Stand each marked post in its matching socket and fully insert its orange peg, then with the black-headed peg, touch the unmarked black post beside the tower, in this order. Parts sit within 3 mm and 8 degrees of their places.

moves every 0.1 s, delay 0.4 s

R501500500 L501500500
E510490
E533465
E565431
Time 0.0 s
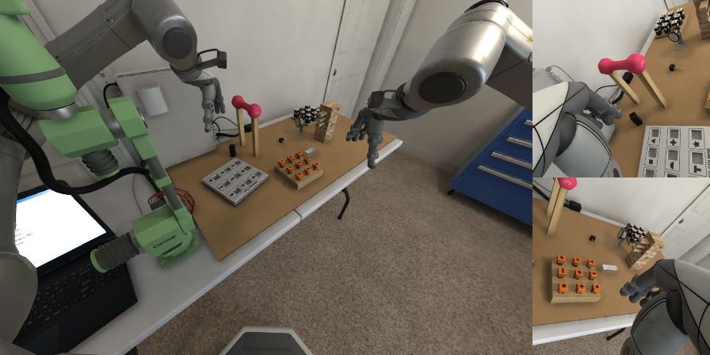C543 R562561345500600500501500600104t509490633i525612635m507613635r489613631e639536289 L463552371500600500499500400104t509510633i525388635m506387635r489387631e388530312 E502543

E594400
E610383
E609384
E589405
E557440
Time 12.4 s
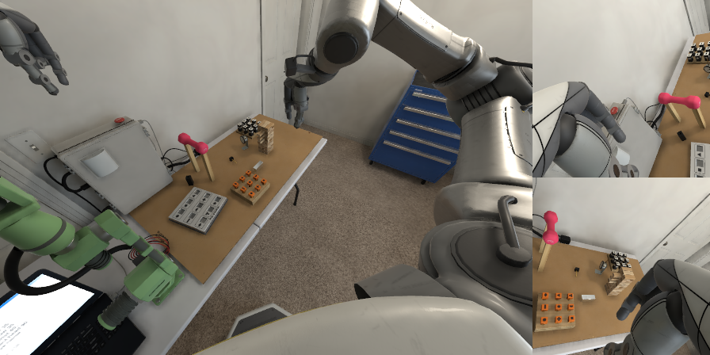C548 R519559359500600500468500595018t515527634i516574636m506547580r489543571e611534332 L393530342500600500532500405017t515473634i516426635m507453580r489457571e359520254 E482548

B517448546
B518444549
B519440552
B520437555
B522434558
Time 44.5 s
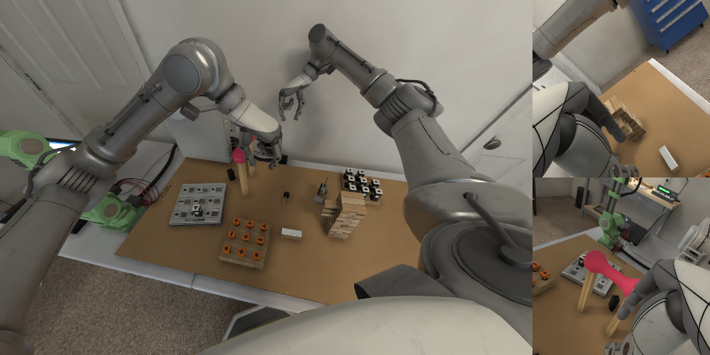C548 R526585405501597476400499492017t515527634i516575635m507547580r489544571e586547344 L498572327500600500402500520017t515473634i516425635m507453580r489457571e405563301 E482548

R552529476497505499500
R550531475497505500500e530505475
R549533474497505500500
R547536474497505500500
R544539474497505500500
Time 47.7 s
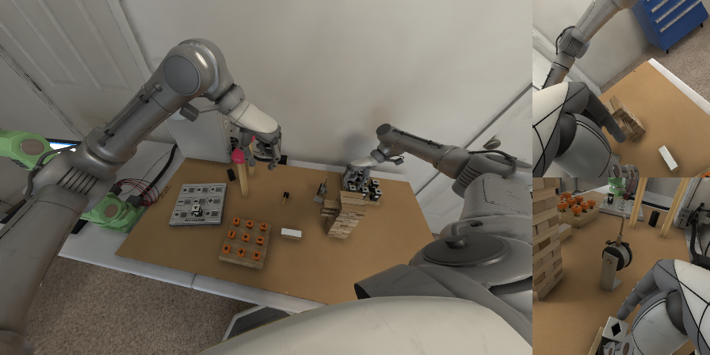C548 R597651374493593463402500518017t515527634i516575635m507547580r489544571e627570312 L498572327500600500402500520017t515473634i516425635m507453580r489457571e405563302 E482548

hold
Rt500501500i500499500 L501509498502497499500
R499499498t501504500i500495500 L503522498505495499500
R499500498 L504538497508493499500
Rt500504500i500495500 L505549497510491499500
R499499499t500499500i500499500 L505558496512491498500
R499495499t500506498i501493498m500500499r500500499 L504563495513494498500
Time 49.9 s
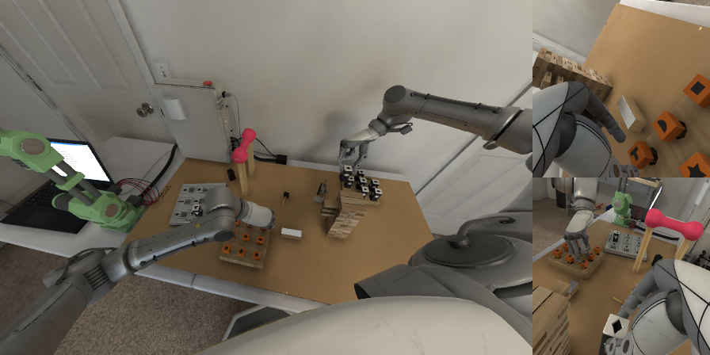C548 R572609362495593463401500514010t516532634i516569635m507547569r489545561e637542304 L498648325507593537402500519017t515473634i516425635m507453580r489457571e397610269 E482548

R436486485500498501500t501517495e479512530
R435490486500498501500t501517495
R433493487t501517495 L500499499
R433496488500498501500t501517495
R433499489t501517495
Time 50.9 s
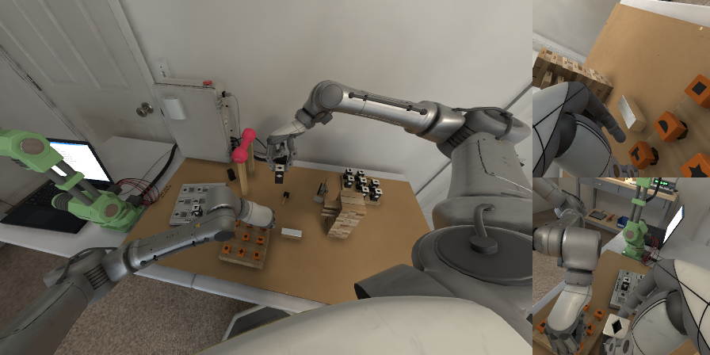C548 R508594345499592462400501506011t515532634i517569635m507548568r489547560e613553329 L498647325507593537402500519017t515473634i516425635m507453580r489457571e397610269 E482548

R434517496501498501500t501517495
R435519497501498501500t501517495
R436522498501499501500t501517495
R438525499501499501500t501517495
R439528500501499501500t501517495
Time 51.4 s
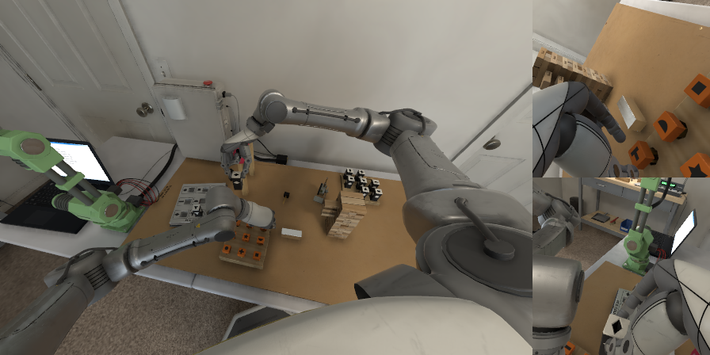C548 R474599342500592462400501502011t515532634i517569635m507548568r489547560e584561343 L499647325507593537402500519017t515473634i516425635m507453580r489457571e398610269 E482548

R441532502501499501500t501517495e438513494
R444536502502498501500t501517495
R447539503t501517495
R453544503502499500500t501517495
R464547503t501517495
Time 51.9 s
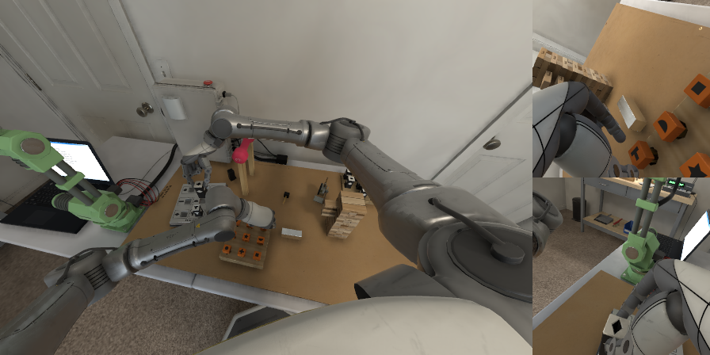C548 R441611341501592461400500498011t515532634i517569635m507548568r489547560e552570346 L499647325507593537402500519017t515473634i516425635m507453580r489457571e398610269 E482548

R475546502501500501500t501517495
R487538501t501517495
R496527499t501517495
R501514499t502517495
Rt502517495
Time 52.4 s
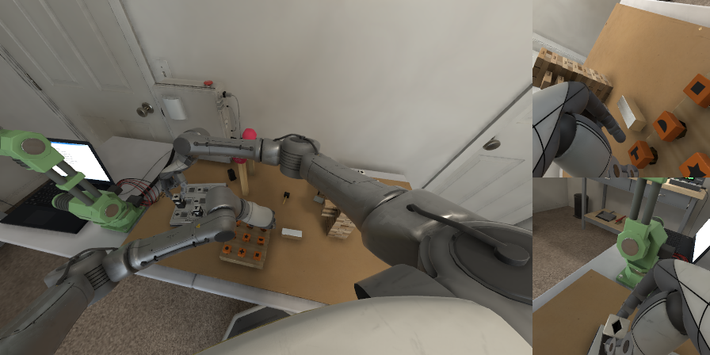C548 R416633343503592461400501495011t515532634i517569635m507548568r489547560e522578337 L499648325507593537402500519017t515473634i516425635m507453580r489457571e398610269 E482548

R501500499501500500500t502517495
Rt502517495
Rt502517495
Rt502517495
R502499499t502517495
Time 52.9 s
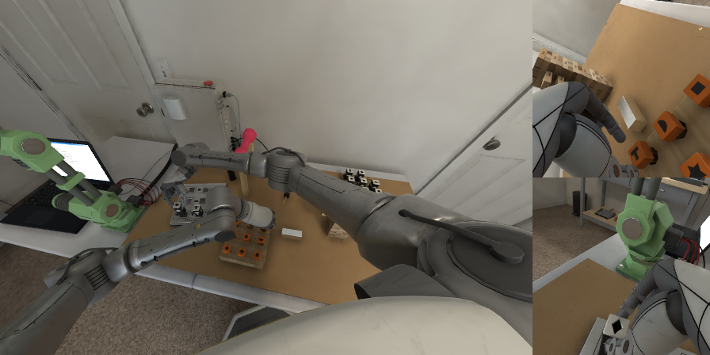C548 R412645343502592462400500495011t515532634i517569635m507548568r489547560e515583332 L499647325507593537402500519017t515473634i516425635m507453580r489457571e398610269 E482548

R504499498t502517495 L502500500
Rt502518495
R502499499t502518495
Rt502517495
Rt502518495
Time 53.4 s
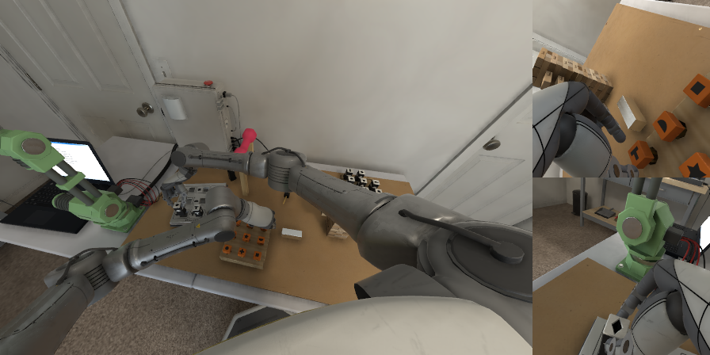C548 R412646343502593462400500495011t515532634i517569635m507548568r489547560e515583332 L499648325507593537402500519017t515473634i516425635m507453580r489457571e398610269 E482548

R501500499t502518495 L501500499
R501503500499501500500t502518495 L500504498500501500500
R500506500499501499500t502518495 L500509498
R500507500t502518495 L500511498
R501506499t502518495 L500510499
R502506499t502518495 L500507499
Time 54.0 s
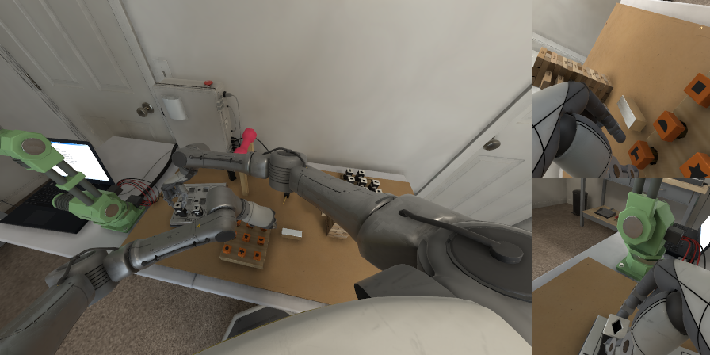C548 R413646343502592462400500495011t515532634i517569635m507548568r489547560e516583332 L499648325508593537402500519017t515473634i516425635m507453580r489457571e398610269 E482548

R501507499t502518495 L501504499
R501506499t502518495
R501504498t502518495
Rt502518495
Rt502518495
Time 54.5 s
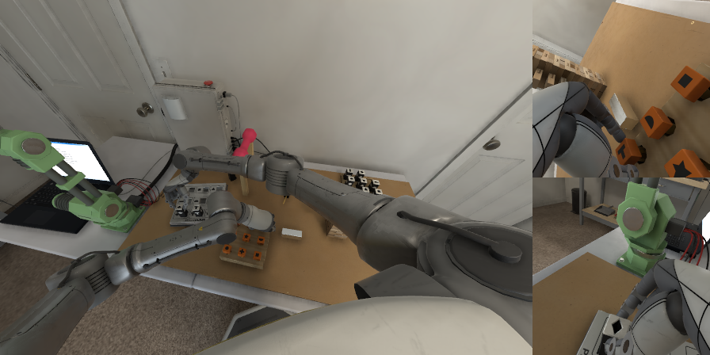C548 R412650344503592461400501496011t515532634i517569635m507548568r489547560e514585330 L499653325508593537402500520017t515473634i516425635m507453580r489457571e398612267 E482548

Rt502518494
Rt502518494
Rt501511497i501490497 Lt501496500i500502500
R501500499t500502500i500498500 L501500500t501493500i500505500
R501499499t500499500i500501500
L501501499t501495500i500505500
R501499499i500501500 Lt500497499i500503499
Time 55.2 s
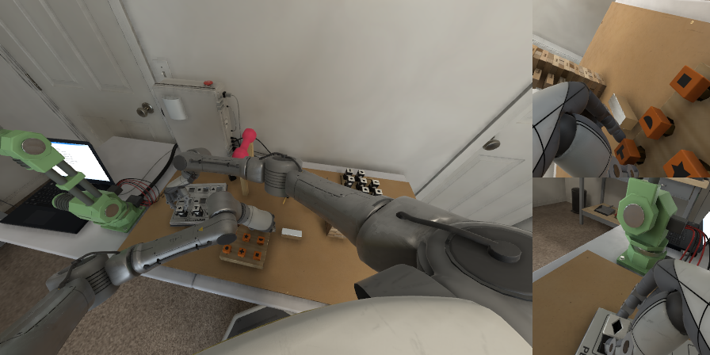C548 R412652344502592461400501496011t515531634i517569635m507548568r489547560e513586329 L499653325508593537402500520017t515473634i516426635m507453580r489457571e398612267 E482548

R501498499t500499500i500501500 Lt501491497i502509497m500500498r500500498
R501493499t500498500i500503500 L500499499t501484495i502516495m500500496r500500497
R502483499i500502500e504491507 Lt502482494i503517495r500500497
R504471498i500501500e512486512 Lt501482494m500500497r500500497
R509461496503501500500m500499503r500499503 Lt502482494i503517495m500500497r500500497
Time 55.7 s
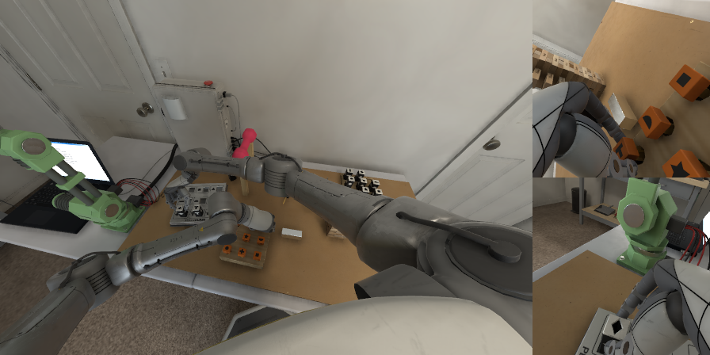C548 R412652344503592461400501496014t515529634i516571635m507548568r489547560e513586329 L499654325508593537402500520010t516467635i516429635m507453580r489457571e399612267 E482548

R519455495505502500500i500501500m500499507r500499505 Lt501483495m500500497r500500497
R535453493506502501500m500498508r500499506 L502499499t501483495m500500497r500500497
R547455493507502501500m500500503r500499506 Lt501483494m500500497r500499497
R556461494508502500500m499500502r500498505 Lt502483494m500500497r500499497
R559467496507502499500m499500502r500498504 L501496499t502483494m500500497
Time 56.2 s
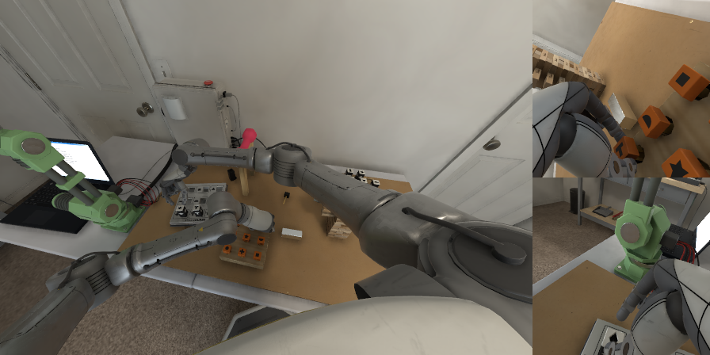C548 R415639343502593464400501497017t515527634i516573635m507548570r489546562e519581335 L499653325508593537402500520008t516466634i517430635m507453575r489457566e399612267 E482548

R562473499507502499500m500499504e562483507 L500486499t502483495m500499497r500499498
R563478502507501499500m500500502e562482502 L500476500t502483495
R565481504507501499500m500500502 L500469500500499501500t502483495r500498499
R566484506507502499500m500501502 L498463500500494500500t502483494m500499499
R566487507507502498500 L492456501500487500500t502483494e497495504
